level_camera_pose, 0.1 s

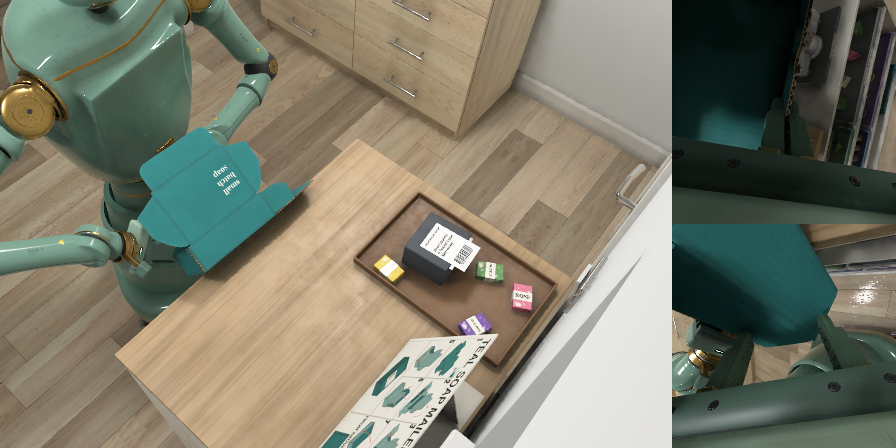R -351 1226 733, 62 68 40, -30 67 -68, 68. L -245 1285 836, 23 51 -83, -44 82 37, 3. Base. Camera 2061, 2 84 55, 100 -2 0
R412806433562568540470567432068 L439821459523551417456582537003 B500500500

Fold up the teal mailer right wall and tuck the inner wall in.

R417809433559574533464560429074 L438821459522551417456581538000
